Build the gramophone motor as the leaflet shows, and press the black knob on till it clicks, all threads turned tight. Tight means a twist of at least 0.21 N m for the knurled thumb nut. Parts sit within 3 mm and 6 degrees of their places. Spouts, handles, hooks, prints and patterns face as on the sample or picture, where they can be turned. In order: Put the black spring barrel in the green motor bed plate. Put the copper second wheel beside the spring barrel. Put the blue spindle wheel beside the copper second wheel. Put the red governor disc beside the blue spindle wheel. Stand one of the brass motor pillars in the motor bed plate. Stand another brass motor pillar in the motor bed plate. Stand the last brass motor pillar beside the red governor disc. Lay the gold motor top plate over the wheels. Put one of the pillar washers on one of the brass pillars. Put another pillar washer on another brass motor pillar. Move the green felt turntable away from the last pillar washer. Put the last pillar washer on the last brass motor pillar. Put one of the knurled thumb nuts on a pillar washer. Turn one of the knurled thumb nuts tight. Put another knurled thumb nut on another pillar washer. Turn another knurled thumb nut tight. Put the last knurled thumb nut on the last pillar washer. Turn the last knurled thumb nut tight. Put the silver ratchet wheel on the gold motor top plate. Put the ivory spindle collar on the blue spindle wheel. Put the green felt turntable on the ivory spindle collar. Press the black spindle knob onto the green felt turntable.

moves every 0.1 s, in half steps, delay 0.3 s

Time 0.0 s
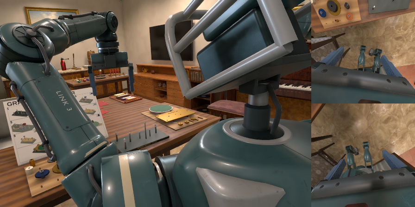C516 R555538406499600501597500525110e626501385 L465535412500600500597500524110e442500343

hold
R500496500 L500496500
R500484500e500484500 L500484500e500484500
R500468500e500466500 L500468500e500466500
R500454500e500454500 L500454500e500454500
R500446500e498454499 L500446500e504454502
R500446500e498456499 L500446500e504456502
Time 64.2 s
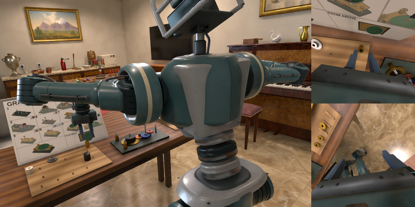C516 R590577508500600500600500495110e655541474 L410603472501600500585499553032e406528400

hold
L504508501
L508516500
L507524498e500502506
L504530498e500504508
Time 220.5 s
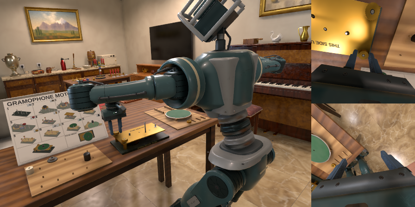C516 R598577558500600500600500507101e669537538 L445603481500600500426500433034e441537406

L500500500500386500500
L500500500500386500500
L502502499500386500500e499496498
L500500500500386500500
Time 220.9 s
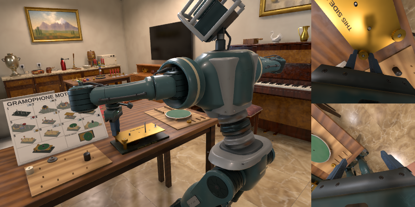C516 R598577558500600500600500507101e670537538 L445603481500600500499500400034e441537406

L500498500500386500500
L500500500500386500500
L500500500500386500500
L500500500500386500500
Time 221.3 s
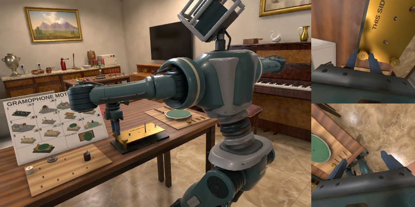C516 R598577558500600500600500507101e669538538 L445603481500600500572500431034e441537406

L500500500500386500500e499494498
L500500500500386500500
L500500500502386499500
L500500500502388499500
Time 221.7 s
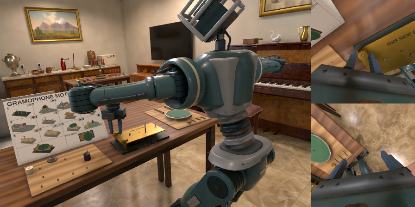C516 R598577558500600500600500507101e669538538 L445603481500600500600500506034e441538406

L500500500500408500500
L500500500500438500484
L500500500500488500500
L500500500500538500500
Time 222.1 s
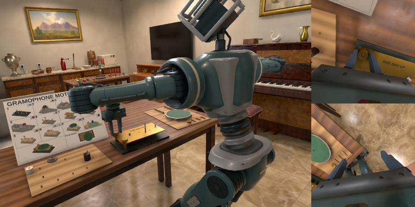C516 R598577558500600500600500507101e669538538 L445603481500600500565500576034e441538406

L501500502500584500500e499492503
L501500502500610500500
L501500502500620500500
L500500500500624500500
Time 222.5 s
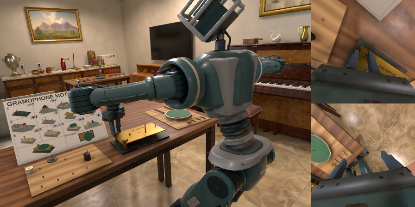C516 R598577558500600500600500507101e669537538 L445603481500600500567500574026e441538406

L501500502500624500500
L501500502500624500500e499494503
L501500502498626501500
L500500500498628501500
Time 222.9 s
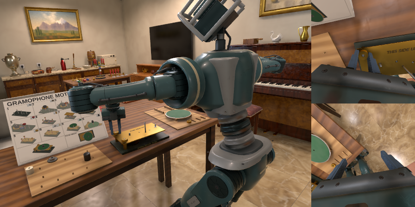C516 R598577558500600500600500507101e670537538 L445603481500600500600500498026e441538406

L499500498500624500500
L499500498500620500500
L500500500500600500500
L501500502500576500500e499494503
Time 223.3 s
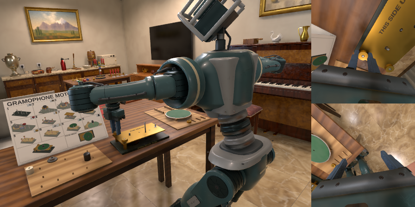C516 R599577558500600500600500507101e670537538 L446603481500600500561500421026e441537406

L500500500500542500500
hold
L500500500500502500490
hold
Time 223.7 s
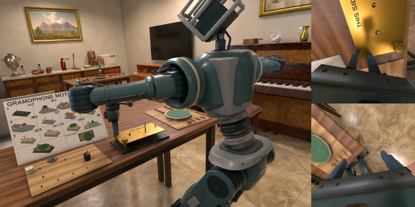C516 R598577558500600500600500507101e670537538 L446603481500600500502500400026e441537406

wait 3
L500500500500520500500
L500500500500542500500
L500500500500568500500
L500500500500592500500
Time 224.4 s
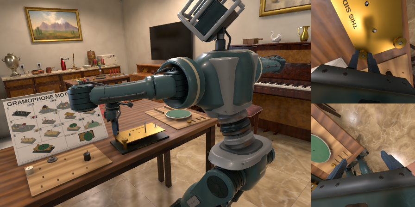C516 R598577558500600500600500507101e670537538 L446603481500600500497500400025e441537406

L501500502500604500500
L501500502500604500490e499496503
L501500502500604500500
L501500502500600500500
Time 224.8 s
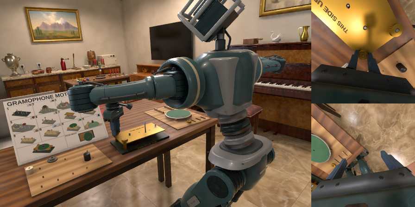C516 R598577558500600500600500507101e670537538 L445603481500600500449500414027e441537406

L501500502500582500500
L500500500500562500500
L502500499502536499500
hold
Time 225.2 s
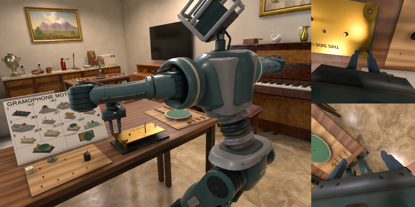C516 R598577558500600500600500507101e669538538 L445603481500600500406500467027e441537406

hold
hold
L500500500500476500510e499492503
L500500500500448500507
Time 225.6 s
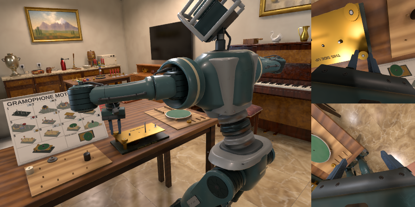C516 R598577558500600500600500507101e669538538 L445603481500600501401500488027e441537406

L500500500499414498500
L500500500499392498500
L500502500500378500500
L500500500500376500500
